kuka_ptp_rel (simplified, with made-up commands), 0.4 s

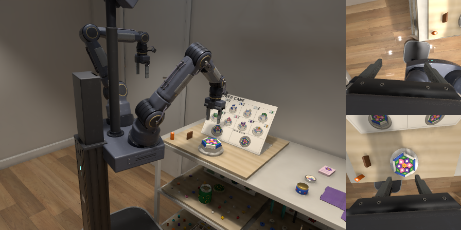R joints 0 32 9 96 -29 58 11, 482 -184 213, 0 0 -100, 25 -97 0, 60. L joints 19 -19 21 112 -14 86 2, 270 268 400, 0 0 -100, 0 -100 0, 110. Torso joints 581. Base. Camera -514 -1208 776, 53 76 -36, 83 -56 4

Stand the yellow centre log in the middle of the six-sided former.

R: PTP_REL {A1 -0.09, A2 -0.20, A3 0.06, A4 -0.03, A5 0.08, A6 0.24, A7 0.01}
L: PTP_REL {A1 -0.01, A2 -0.09, A3 -0.03, A4 0.07, A5 0.02, A6 -0.01, A7 -0.04}
